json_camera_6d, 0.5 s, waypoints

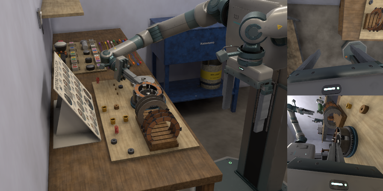R -22 -62 1525, 68 54 -50, -16 77 61, 3. L 284 58 895, 2 89 46, -41 -42 81, 128. Base. Camera 1552, -2 -89 -46
{"right": {"position": [-0.022, -0.062, 1.525], "rotation": [-0.717, 0.333, -0.613, -0.163, 0.774, 0.611], "gripper": 0.003}, "left": {"position": [0.284, 0.058, 0.895], "rotation": [-0.911, 0.207, -0.356, -0.411, -0.416, 0.811], "gripper": 0.128}, "base": [0.000, 0.000, 0.000]}

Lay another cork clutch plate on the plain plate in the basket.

{"right": {"position": [-0.022, -0.059, 1.527], "rotation": [-0.717, 0.332, -0.613, -0.163, 0.775, 0.610], "gripper": 0.018}, "left": {"position": [0.285, 0.058, 0.895], "rotation": [-0.911, 0.206, -0.357, -0.411, -0.416, 0.811], "gripper": 0.128}, "base": [0.000, 0.000, 0.000]}
